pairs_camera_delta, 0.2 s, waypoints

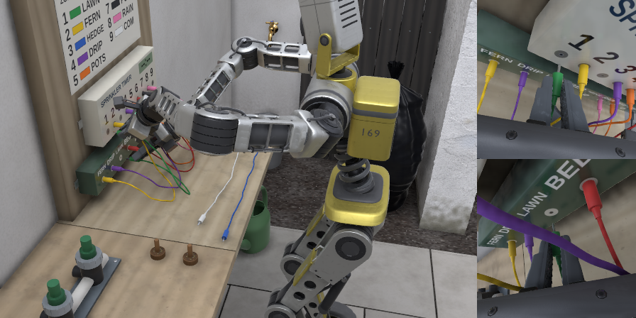R -292 -7 1558, -79 61 7, 18 12 98, 11. L -308 -74 1447, -62 30 72, 21 -83 52, 11. Base. Camera 909, 0 -85 -53

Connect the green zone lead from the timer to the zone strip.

R: position x=-16 y=-2 z=+3 rotation rx=-0.1 ry=+0.2 rz=-0.1 grip=-11 | L: position x=-16 y=-2 z=+4 rotation rx=-0.1 ry=-0.1 rz=-0.1 grip=-11 | base forward=+0 left=+0 turn_left=+0.0
